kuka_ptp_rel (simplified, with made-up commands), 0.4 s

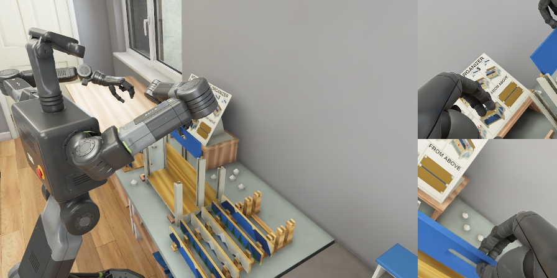R joints 120 24 -109 114 73 -79 103, 451 -51 1146, 4 1 -100, 98 -19 4, 3, tips 15 40 124, 23 58 125, 6 58 125, -10 40 59, -20 37 55. L joints 61 97 -57 118 130 -32 -39, 412 319 1183, 37 -33 -87, -65 57 -50, 36, tips 15 -21 124, 24 -72 126, 6 -72 125, -10 -40 66, -21 -39 60. Torso joints 384. Base. Camera -252 -913 1719, 62 61 -49, 72 -70 4

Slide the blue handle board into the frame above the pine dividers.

R: PTP_REL {A1 -3.38, A2 -1.00, A3 -3.67, A4 1.18, A5 -5.32, A6 2.14, A7 4.33}
R: GRIP(0.0)
L: GRIP(36.1)
